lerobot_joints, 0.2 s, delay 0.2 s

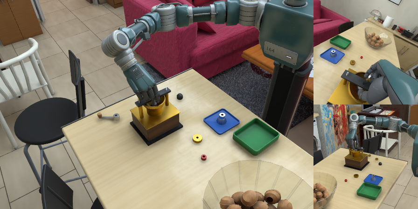R joints 87 45 -77 68 122 -89 -52, 569 -182 155, -25 4 -97, 14 99 0, 21, tips 15 22 124, 15 72 126, 7 43 74, -10 40 66, -21 39 60. Torso joints 673. Camera 1013 424 796, -45 -59 -67, -76 65 -7
{"j1.pos": 86.7, "j2.pos": 45.4, "j3.pos": -76.9, "j4.pos": 68.4, "j5.pos": 122.0, "j6.pos": -89.5, "j7.pos": -52.0, "grip.pos": 22, "thumb_x.pos": 15.4, "thumb_y.pos": 22.0, "thumb_z.pos": 124.3, "index_x.pos": 15.4, "index_y.pos": 71.9, "index_z.pos": 125.7, "middle_x.pos": 6.5, "middle_y.pos": 43.3, "middle_z.pos": 73.8, "ring_x.pos": -9.8, "ring_y.pos": 40.4, "ring_z.pos": 65.9, "little_x.pos": -21.3, "little_y.pos": 39.1, "little_z.pos": 59.8, "t1.pos": 673.4}

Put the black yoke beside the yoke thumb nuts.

{"j1.pos": 86.6, "j2.pos": 45.4, "j3.pos": -76.8, "j4.pos": 68.5, "j5.pos": 122.0, "j6.pos": -89.5, "j7.pos": -52.1, "grip.pos": 7, "thumb_x.pos": 15.5, "thumb_y.pos": 30.2, "thumb_z.pos": 123.9, "index_x.pos": 15.4, "index_y.pos": 61.4, "index_z.pos": 124.9, "middle_x.pos": 6.5, "middle_y.pos": 43.4, "middle_z.pos": 74.0, "ring_x.pos": -9.8, "ring_y.pos": 40.4, "ring_z.pos": 65.9, "little_x.pos": -21.3, "little_y.pos": 39.1, "little_z.pos": 58.8, "t1.pos": 673.4}
